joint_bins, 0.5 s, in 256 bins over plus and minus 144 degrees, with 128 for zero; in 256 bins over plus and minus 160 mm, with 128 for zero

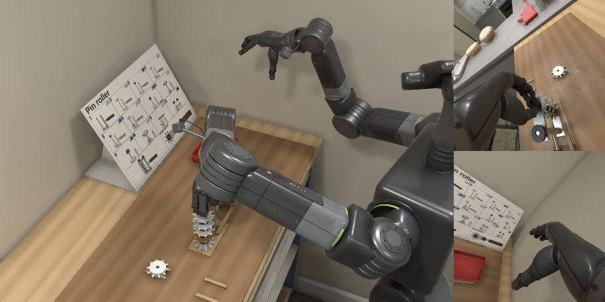R joints 67 13 -17 100 14 -102 18, 598 -184 331, 38 0 -92, 92 0 38, 96, tips 15 -12 123, 21 106 124, 4 106 125, -13 107 122, -28 104 102. L joints 118 24 -124 89 108 -106 168, 456 229 159, 1 1 -100, 43 -90 0, 19, tips 15 -30 124, 24 -65 125, 6 -63 125, -10 -42 56, -22 -42 51. Torso joints 320. Base. Camera -148 914 1100, 47 -61 -64, -78 -62 1

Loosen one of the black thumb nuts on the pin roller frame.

128 128 128 128 128 128 128 255 128 128 128 128 128 128 128 128 128 128 128 128 128 128 128 130 126 124 125 133 130 130 11 127 132 130 128 127 129 128 127 129 128 128 128 128 128 128 128 128 128 128
